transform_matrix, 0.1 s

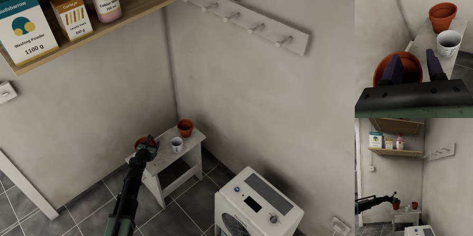R 508 -540 640, 50 -79 -36, -86 -51 -8, 46. Base. Camera -378 -124 1878, 56 -37 -74, -63 -77 -9
matrix: 0.121 -0.858 0.499 0.508 -0.344 -0.508 -0.790 -0.540 0.931 -0.076 -0.356 0.640; gripper: 0.046
base: 0.000 0.000 0.000

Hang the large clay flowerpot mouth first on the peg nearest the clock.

matrix: 0.147 -0.860 0.489 0.508 -0.388 -0.504 -0.771 -0.540 0.910 -0.077 -0.408 0.631; gripper: 0.006
